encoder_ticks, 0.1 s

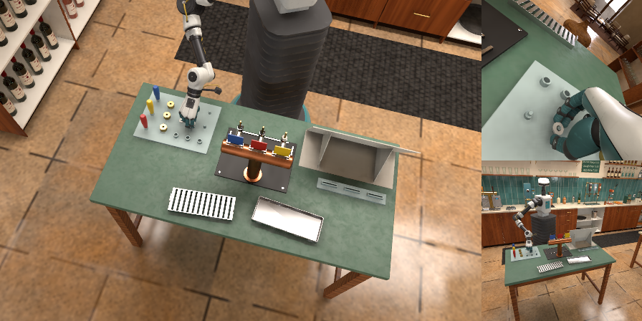R joints -32 53 96 7 -38 69, 309 -540 16, 3 -2 -100, 82 -57 4, 17, tips 15 30 125, 24 62 125, 6 63 125, -10 40 66, -22 39 59. Torso joints 437. Base. Camera 1274 -680 1552, -42 17 -89, 27 96 6
1681,2646,3143,2133,1619,2833,17,15,30,125,24,62,125,6,63,125,-10,40,66,-22,39,59,437,0,0,2048

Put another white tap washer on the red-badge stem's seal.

1681,2645,3143,2130,1618,2834,0,16,38,123,24,59,124,6,60,124,-10,40,63,-21,39,57,437,0,0,2048
